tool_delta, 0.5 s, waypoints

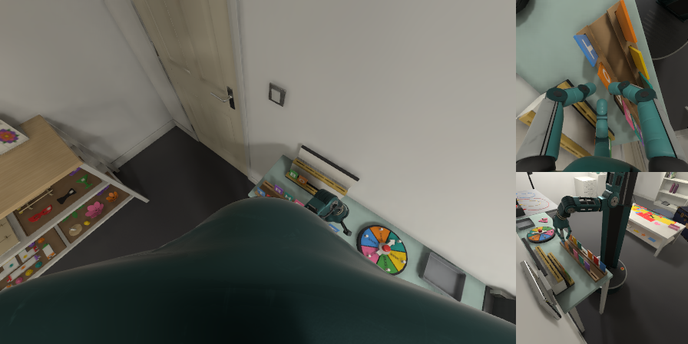R 313 802 190, 4 100 5, -99 3 16, 23, tips 0 -20 153, 17 10 153, -17 10 153. Base. Camera 1717, 0 89 47, 100 0 0

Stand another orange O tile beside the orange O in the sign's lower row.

R502501530500500500501t500500500i499500500m500500500 B500500500
